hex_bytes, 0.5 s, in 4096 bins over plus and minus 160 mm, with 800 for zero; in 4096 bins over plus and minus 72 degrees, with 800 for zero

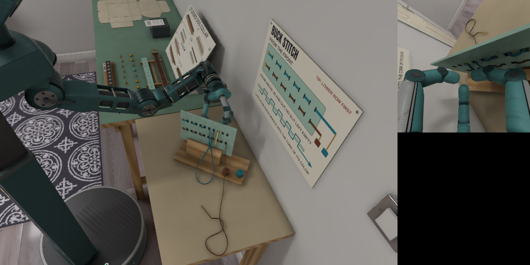R 115 699 675, 19 55 -81, -25 83 50, 20, tips 0 -17 137, 19 11 139, -14 8 136. Base. Camera 889, 3 74 67, 100 -4 0

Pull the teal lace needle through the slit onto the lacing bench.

7206597376FA799912E428008008007BA7DE7E6800800800800800800
